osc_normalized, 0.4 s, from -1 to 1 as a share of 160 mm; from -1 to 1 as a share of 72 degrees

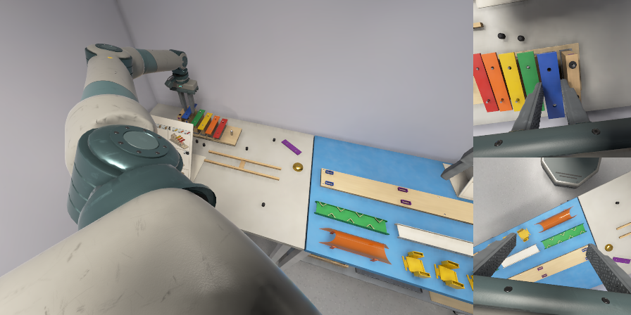R 511 -107 1268, 0 0 -100, 0 100 0, 128. L 414 842 913, 0 0 -100, -56 83 0, 32. Base. Head 51 52. Camera 102 61 1548, 38 47 -80, 78 -63 0

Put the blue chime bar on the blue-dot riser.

[0.000, 0.000, 0.000, 0.000, 0.000, 0.000, -1.00, 0.001, -0.001, -0.008, 0.000, 0.000, 0.000, 0.53, 0.000, 0.000, 0.000, 0.000, 0.000]
